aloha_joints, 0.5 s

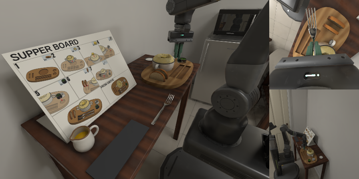R joints 17 5 101 0 74 35, 346 -155 133, 0 0 -100, 79 61 0, 7. Torso joints 308. Base. Camera 122 530 365, 50 -67 -54, -81 -59 -2
[0.299, 0.082, 1.761, 0.004, 1.299, 0.611, 0.06, 0.308, 0.000, 0.000, 0.000]

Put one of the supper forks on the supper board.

[0.455, 0.230, 1.782, -0.003, 1.123, 1.029, 0.00, 0.308, 0.000, 0.000, 0.000]
